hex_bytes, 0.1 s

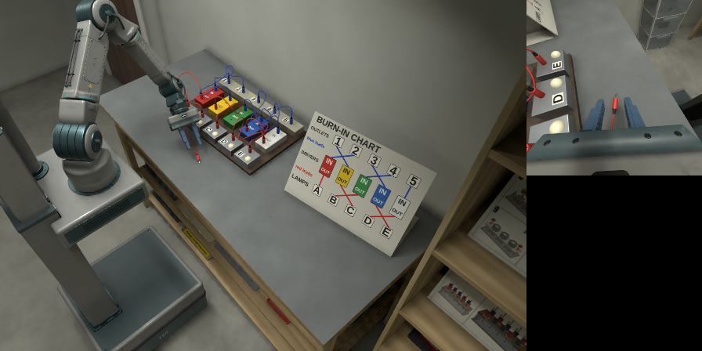R -265 1103 1118, 36 67 -65, -87 0 -49, 34. Base. Camera 1164, -1 75 66, 100 1 0

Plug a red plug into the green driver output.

7FD80180E7F08227FFB15800800800
